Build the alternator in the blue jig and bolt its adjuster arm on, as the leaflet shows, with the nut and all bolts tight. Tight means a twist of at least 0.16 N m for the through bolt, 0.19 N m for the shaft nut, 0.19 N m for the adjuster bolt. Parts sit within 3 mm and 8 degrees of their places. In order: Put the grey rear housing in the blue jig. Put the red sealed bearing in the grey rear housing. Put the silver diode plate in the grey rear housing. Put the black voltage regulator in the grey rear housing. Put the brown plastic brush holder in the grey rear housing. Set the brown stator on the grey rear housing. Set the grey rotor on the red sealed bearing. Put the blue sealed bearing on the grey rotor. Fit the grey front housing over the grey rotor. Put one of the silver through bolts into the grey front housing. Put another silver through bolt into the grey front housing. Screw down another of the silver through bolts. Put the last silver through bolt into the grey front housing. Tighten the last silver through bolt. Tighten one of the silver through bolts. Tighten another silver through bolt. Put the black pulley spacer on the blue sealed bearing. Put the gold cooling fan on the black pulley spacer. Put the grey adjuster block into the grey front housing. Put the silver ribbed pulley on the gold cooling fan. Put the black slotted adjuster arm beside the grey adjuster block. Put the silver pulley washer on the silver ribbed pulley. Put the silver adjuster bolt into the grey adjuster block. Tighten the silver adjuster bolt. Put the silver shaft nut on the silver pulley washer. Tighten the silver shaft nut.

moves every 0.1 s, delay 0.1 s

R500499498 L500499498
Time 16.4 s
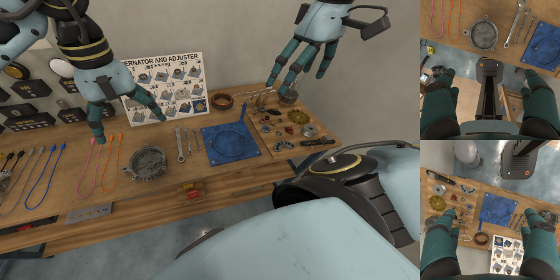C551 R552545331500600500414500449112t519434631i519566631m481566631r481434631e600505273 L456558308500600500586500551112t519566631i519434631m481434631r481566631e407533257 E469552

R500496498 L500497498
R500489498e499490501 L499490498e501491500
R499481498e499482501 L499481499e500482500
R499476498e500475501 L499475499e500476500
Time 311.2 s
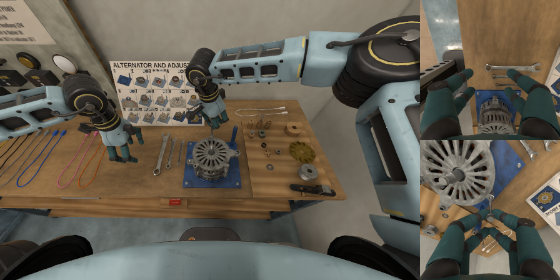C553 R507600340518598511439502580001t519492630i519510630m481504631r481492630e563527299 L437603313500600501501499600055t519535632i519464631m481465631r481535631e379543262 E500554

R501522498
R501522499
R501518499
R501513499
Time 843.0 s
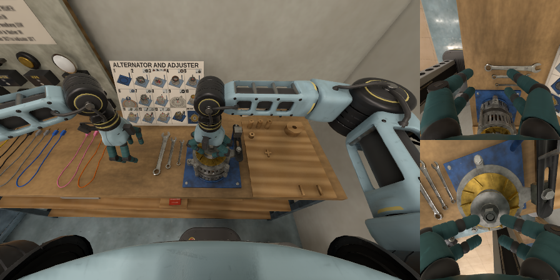C553 R501605313500600498598500482026t519479609i519521609m481521609r481479609e577548301 L437603313500600501501499600055t519535632i519464631m481465631r481535631e379543262 E500554

R514500502500425501500
R512500505500425501500
R511500507500425500500
R509500509501425500500
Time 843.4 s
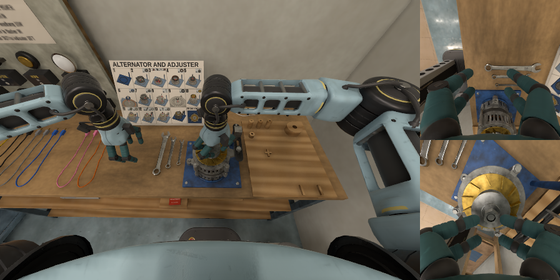C553 R505605314501600498578501563026t519479609i519521609m481521609r481479609e580547300 L437602313500600501501499600055t519535632i519464631m481465631r481535631e379543262 E500554

R507499510501425500500
R504499511500425500500
R501499512500425500500
R498500511500427500500
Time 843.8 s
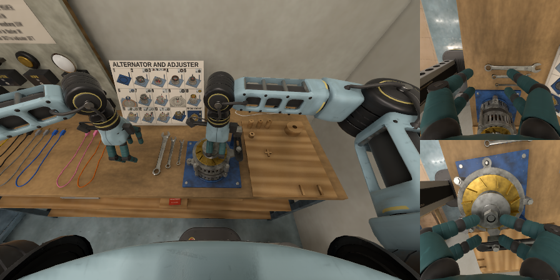C553 R507605317501600500504500600026t519479609i519521609m481521609r481479609e581548300 L437602313500600501501499600055t519535632i519464631m481465631r481535631e379543262 E500554

R496500510501429500500e494499502
R495500507501439500500e493498502
R496500505501453500500e495499502
R497500502500469500500e496499501
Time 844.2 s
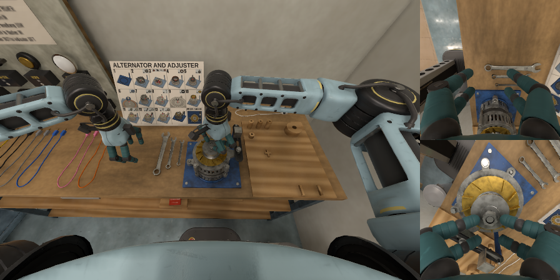C553 R506606321501600501433500575026t519479609i519521609m481521609r481479609e580549301 L437603313500600501501499600055t519535632i519464631m481465631r481535631e379543262 E500554

hold
hold
R501500499
hold
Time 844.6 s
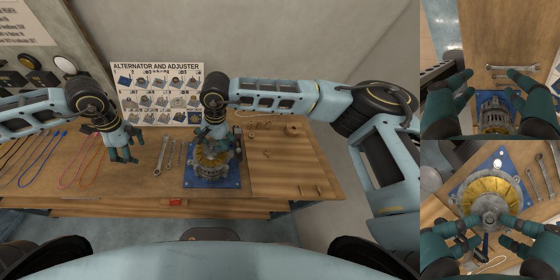C553 R505607321501600501420500560026t519479609i519521609m481521609r481479609e579549301 L437604313500600500501500600055t519535632i519464631m481465631r481535631e379544262 E500554

hold
Rt500505500i500495500m500495500r500505500
hold
R502499499t500505500i500495500m500495500r500505500
Rt500505500i500495500m500495500r500505500
Rt500505500i500495500m500495500r500505500
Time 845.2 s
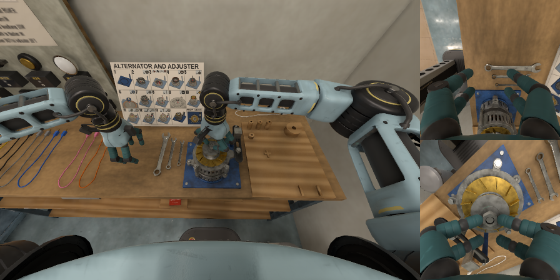C553 R505607321501600501420500560018t519483609i519517609m481517609r481483609e579549301 L437604313500600501501499600055t519535632i519464631m481465631r481535631e379544262 E500554

R501499499501502501500t500500499i500500499m500495500r500505500
R502500498501508501500t500499499i500500499m500495500r500505500
R503500497500517500500m500495500r500505500
R505500495500534500500m500495500r500505500
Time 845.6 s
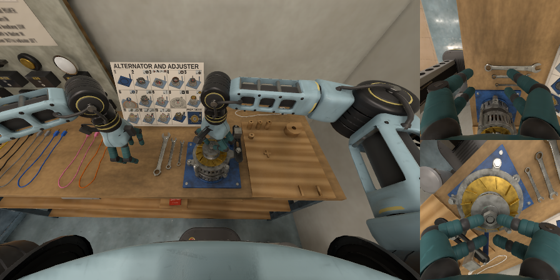C553 R505607321501600502422499562017t519484609i519517610m481511609r481489609e579549301 L437604313500600501501499600055t519535632i519464631m481465631r481535631e379544262 E500554

R507500493500550500500m500495500r500505500
R507500490500563500500m500499500r500501500
R506500488500570500500t500503498i500495497m500497497r500503497
R503500487499573500500t500506496i500490494m500493494r500507494
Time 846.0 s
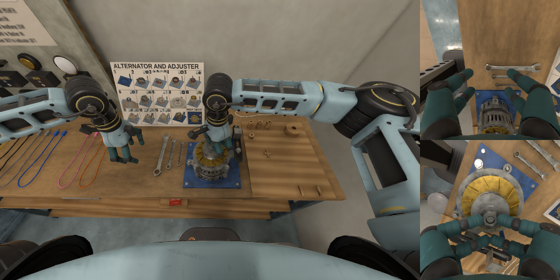C553 R507607320501600501459499591017t519484609i519517609m481507609r481493609e581550300 L437604313500600501501499600055t519535632i519464631m481465631r481535631e379544262 E500554

R500500486499575501500t500508495i500487492m500491492r500509492e502500500
R497500487500575501500i500489493e498498500
R495500487500575500500t500506497i500489493m500492494r500508494
R493502489499575500500t500503500i500494498m500495497r500505497
